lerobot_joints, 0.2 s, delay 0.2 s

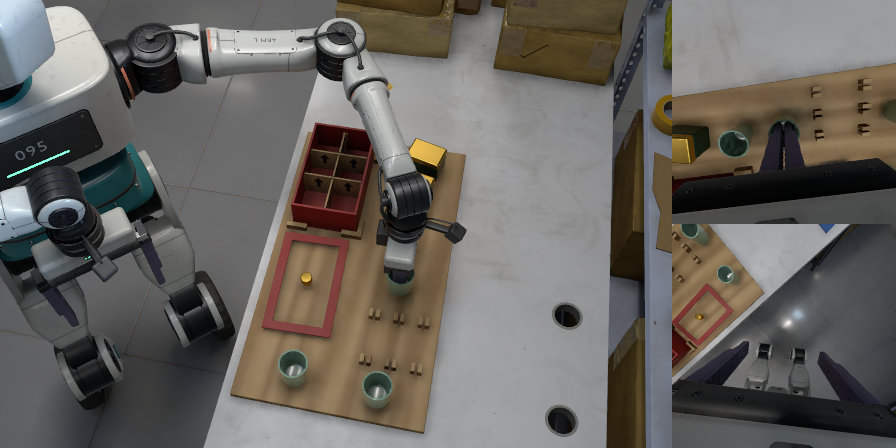R joints 118 11 -93 95 -62 90 -96, 373 17 261, 0 0 -100, 0 -100 0, 128. L joints 82 69 -89 82 -92 83 62, 471 473 51, 0 0 -100, 75 -67 0, 4. Torso joints 300. Base. Camera 1016 66 1272, -48 25 -84, 50 87 -3
{"right_j1.pos": 118.4, "right_j2.pos": 10.8, "right_j3.pos": -93.1, "right_j4.pos": 95.2, "right_j5.pos": -62.0, "right_j6.pos": 89.9, "right_j7.pos": -96.3, "right_grip.pos": 100, "left_j1.pos": 81.8, "left_j2.pos": 69.1, "left_j3.pos": -88.8, "left_j4.pos": 82.5, "left_j5.pos": -91.8, "left_j6.pos": 83.3, "left_j7.pos": 61.6, "left_grip.pos": 3, "t1.pos": 300.2, "forward.pos": 0.0, "left.pos": 0.0, "turn_left.pos": 0.0}

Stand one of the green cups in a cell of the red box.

{"right_j1.pos": 118.4, "right_j2.pos": 10.8, "right_j3.pos": -93.1, "right_j4.pos": 95.2, "right_j5.pos": -62.0, "right_j6.pos": 89.9, "right_j7.pos": -96.3, "right_grip.pos": 100, "left_j1.pos": 81.6, "left_j2.pos": 69.4, "left_j3.pos": -88.9, "left_j4.pos": 83.1, "left_j5.pos": -92.2, "left_j6.pos": 82.7, "left_j7.pos": 62.0, "left_grip.pos": 10, "t1.pos": 300.2, "forward.pos": 0.2, "left.pos": 0.0, "turn_left.pos": 0.0}
